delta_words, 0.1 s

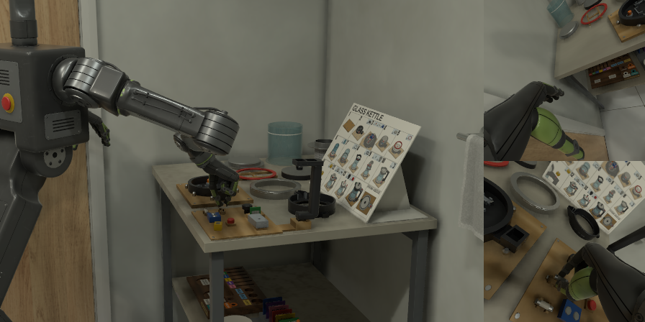R -51 589 1893, -2 100 1, 96 1 29, 0, tips 15 35 124, 17 54 125, 6 44 64, -10 41 57, -22 41 51. L -498 505 2260, -3 100 0, -78 -2 -62, 96, tips 15 12 123, 21 -106 124, 4 -106 125, -13 -107 122, -28 -104 102. Base. Camera 623, 0 24 97, 100 0 0

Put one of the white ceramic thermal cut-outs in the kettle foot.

R left 1 up 31 near 1 tipaway 0t501513496i501489496m500501499r500500500l500500500 L left 1 up 1 near 1t500500500m500500500r500500500 B500500500
